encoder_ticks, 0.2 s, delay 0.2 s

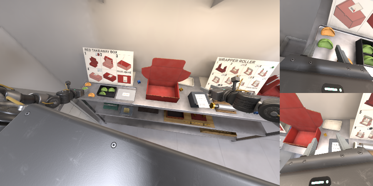R joints 49 61 -63 114 -27 -27 -98, 593 -282 227, 71 40 -58, 49 -87 0, 63. L joints 22 77 -86 87 24 -16 -87, 438 632 35, 75 14 -64, 19 -98 1, 62. Torso joints 904. Base. Head 17 57. Camera 118 21 727, 52 16 -84, 30 -96 0
2600,2744,1326,3344,1739,1742,928,63,2304,2928,1073,3038,2320,1861,1054,62,904,0,0,2048,2243,2697

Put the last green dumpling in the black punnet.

2600,2745,1326,3344,1739,1742,928,63,2317,2892,1081,2981,2296,1880,1060,62,905,0,0,2048,2244,2696
